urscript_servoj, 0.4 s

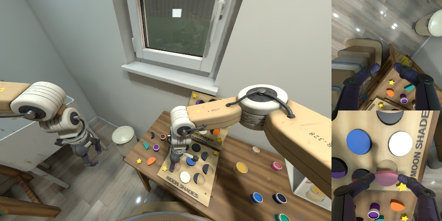R joints 87 -4 -110 90 -70 -3 32, 321 -46 54, 0 0 -100, -88 47 0, 45, tips 0 -32 146, 0 30 146. L joints 110 47 -119 127 -71 2 -5, 308 301 147, 0 0 -100, 99 13 0, 27, tips 0 22 146, 0 -21 147. Torso joints 566. Base. Camera 101 3 620, 72 1 -69, 1 -100 0
servoj([1.5171, -0.0665, -1.9283, 1.5639, -1.2146, -0.0598, 0.5508]) # right
rq_move(165) # right
set_thumb([0.000, -0.032, 0.146]) # right
set_index([0.000, 0.030, 0.146]) # right
servoj([1.9187, 0.8147, -2.0756, 2.2200, -1.2311, 0.0323, -0.0903]) # left
rq_move(201) # left
set_thumb([0.000, 0.022, 0.146]) # left
set_index([0.000, -0.021, 0.147]) # left
set_torso([0.566])
set_base([0.000, 0.000, 0.0000])

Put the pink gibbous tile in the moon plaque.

servoj([1.4898, -0.0761, -1.9430, 1.5364, -1.2016, -0.0758, 0.5520]) # right
rq_move(195) # right
set_thumb([0.000, -0.022, 0.144]) # right
set_index([0.000, 0.016, 0.143]) # right
set_index([0.000, -0.022, 0.148]) # left
set_base([0.000, 0.000, 0.0002])
